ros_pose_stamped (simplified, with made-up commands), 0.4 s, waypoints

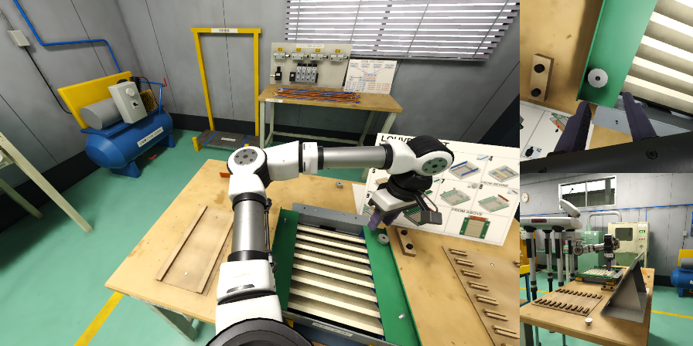R 568 -333 117, 0 0 -100, -29 96 0, 40. Base. Head 0 39. Camera 256 0 549, 78 0 -63, 0 -100 0
pose: {position: {x: 0.5683, y: -0.3334, z: 0.1173}, orientation: {x: -0.149, y: 0.989, z: -0.001, w: 0.001}}
gripper: {position: 0.0404}
base: {forward: 0.0000, left: 0.0000, turn_left: 0.000}
head: {pan: -0.001, tilt: 0.681}

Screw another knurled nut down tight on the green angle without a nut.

pose: {position: {x: 0.6520, y: -0.2845, z: 0.1160}, orientation: {x: -0.451, y: 0.892, z: -0.001, w: 0.001}}
base: {forward: -0.0001, left: -0.0002, turn_left: 0.000}
